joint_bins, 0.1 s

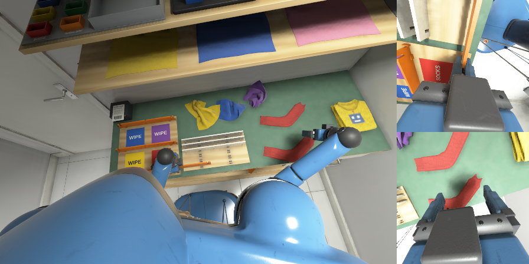R joints 62 18 102 20 -103 -44, 384 -621 184, 42 -7 -91, -17 -98 0, 94. L joints -29 -9 120 0 -110 -61, 333 76 78, 0 -1 -100, -100 -1 0, 10. Torso joints 706. Base. Camera 112 -122 1044, 39 6 -92, -10 -99 -11

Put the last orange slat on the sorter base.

128 128 128 128 128 128 255 140 124 131 128 128 116 0 128 128 128 128
